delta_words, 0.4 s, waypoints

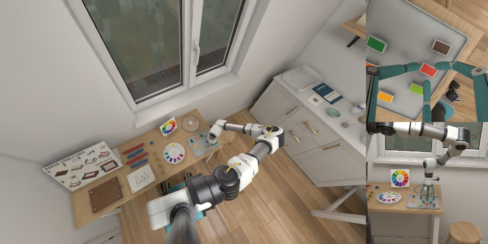R 226 1207 400, 0 100 0, 44 0 -90, 34, tips 0 -23 199, 20 12 199, -21 11 199. Base. Camera 1995, 0 89 46, 100 0 0

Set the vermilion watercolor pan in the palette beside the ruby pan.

R left 2 down 18 near 1 close 1t500500500i499500500m500500500 B500500500
